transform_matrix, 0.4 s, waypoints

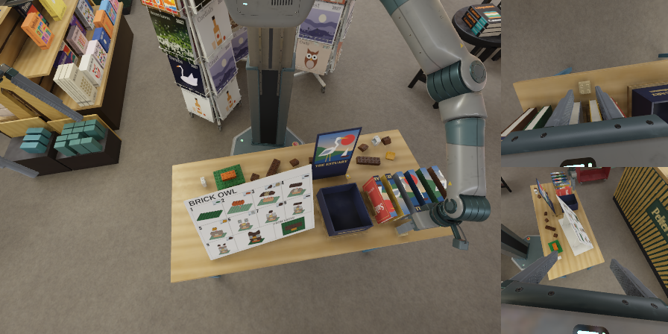R 661 -386 555, 10 56 -82, 99 -17 0, 128. L 620 560 60, -1 0 -100, 27 -96 0, 52. Base. Camera 863 59 910, -46 -10 -88, -12 99 -5
right matrix: 0.139 0.986 0.096 0.661 0.810 -0.169 0.561 -0.386 0.569 0.000 -0.822 0.555; gripper: 0.128
left matrix: 0.962 0.272 -0.006 0.620 0.272 -0.962 0.001 0.560 -0.006 -0.003 -1.000 0.060; gripper: 0.052
base: 0.000 0.000 0.000

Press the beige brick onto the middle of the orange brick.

right matrix: 0.139 0.986 0.096 0.661 0.810 -0.169 0.562 -0.387 0.570 0.000 -0.822 0.554
left matrix: 0.967 0.256 -0.007 0.620 0.256 -0.967 0.002 0.559 -0.006 -0.003 -1.000 0.018
